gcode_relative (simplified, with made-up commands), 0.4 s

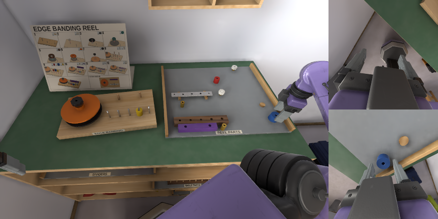R 196 -654 852, -1 0 -100, 59 -81 -1, 55. L 428 276 950, 0 0 -100, 0 -100 0, 94. Base. Head -31 52. Camera 114 -39 1382, 52 -32 -79, -52 -85 0

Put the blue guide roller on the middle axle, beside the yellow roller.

T1 G91 G1 X-0.1 Y-0.4 Z-11.8
